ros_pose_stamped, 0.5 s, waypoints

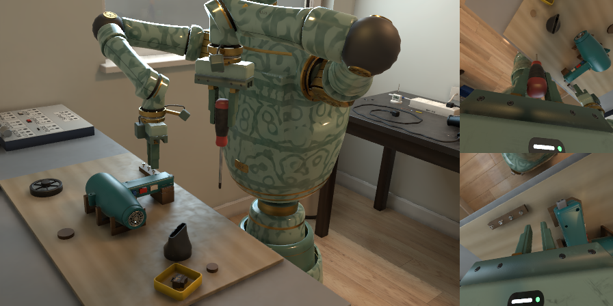R 369 -115 89, 1 0 -100, 21 98 1, 18. L 359 176 291, 0 0 -100, 50 -86 0, 29. Base. Camera 913 911 586, -57 -73 -37, -80 60 4
right_pose: {position: {x: 0.3690, y: -0.1145, z: 0.0886}, orientation: {x: 0.106, y: 0.994, z: 0.002, w: 0.006}}
right_gripper: {position: 0.0185}
left_pose: {position: {x: 0.3588, y: 0.1758, z: 0.2909}, orientation: {x: 0.965, y: 0.261, z: 0.000, w: 0.001}}
left_gripper: {position: 0.0288}
base: {forward: 0.0000, left: 0.0000, turn_left: 0.000}

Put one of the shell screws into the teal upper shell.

right_pose: {position: {x: 0.3377, y: -0.1374, z: 0.0591}, orientation: {x: -0.006, y: 1.000, z: -0.003, w: 0.001}}
left_pose: {position: {x: 0.3590, y: 0.1759, z: 0.2912}, orientation: {x: 0.965, y: 0.261, z: 0.000, w: 0.001}}
left_gripper: {position: 0.0012}
base: {forward: 0.0000, left: 0.0001, turn_left: 0.000}
